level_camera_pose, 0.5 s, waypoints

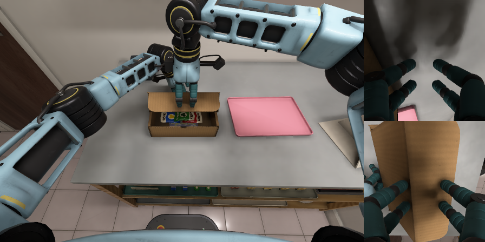R 12 347 337, 0 100 1, -1 1 -100, 45, tips 19 -31 131, 19 30 131, -19 30 131, -19 -31 131. L 7 502 526, 34 91 24, -1 -26 97, 24, tips 19 20 131, 19 -20 131, -19 -20 131, -19 20 131. Base. Head 1 55. Camera 1341, 0 82 58, 100 0 0
R503587334500600501499501400045t500500500i500500500m500500500r500500500 L502625382534591524499474597024t500500500i500500500m500500500r500500500 B500500500 E500500

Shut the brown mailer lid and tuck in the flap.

R503600336500595532500532405045t500499500 Lt500501500
